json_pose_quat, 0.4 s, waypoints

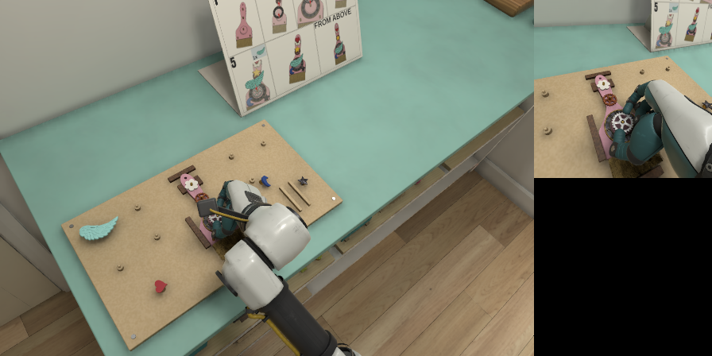R 586 -310 21, 37 27 -89, 59 -81 0, 16, tips 17 25 107, 18 67 109, 7 45 65, -10 43 58, -21 41 52. Base. Camera 343 -71 670, 29 -48 -83, -76 -64 10
{"arm": {"position": [0.586, -0.310, 0.021], "rotation": [0.074, -0.924, -0.301, -0.224], "gripper": 0.016, "thumb": [0.017, 0.025, 0.107], "index": [0.018, 0.067, 0.109], "middle": [0.007, 0.045, 0.065], "ring": [-0.010, 0.043, 0.058], "little": [-0.021, 0.041, 0.052]}, "base": [0.000, 0.000, 0.000]}

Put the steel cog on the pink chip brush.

{"arm": {"position": [0.585, -0.310, 0.014], "gripper": 0.000, "thumb": [0.017, 0.027, 0.105], "index": [0.019, 0.061, 0.107]}}
